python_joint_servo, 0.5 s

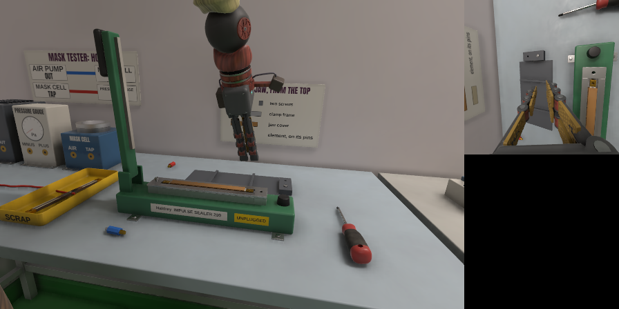R joints 37 13 35 93 10 14 -124, 560 -382 133, 36 -21 -91, -90 17 -39, 22. Torso joints 268. Base. Camera -34 -313 296, 96 -4 -29, -4 -100 3
arm.servo_j([0.644, 0.228, 0.615, 1.628, 0.182, 0.243, -2.166])
arm.gripper.move(0.022)
torso.move(0.268)
base.move(0.000, 0.000, 0.000)

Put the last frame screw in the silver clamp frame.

arm.servo_j([0.708, 0.696, 0.408, 1.169, 0.016, 0.744, -2.070])
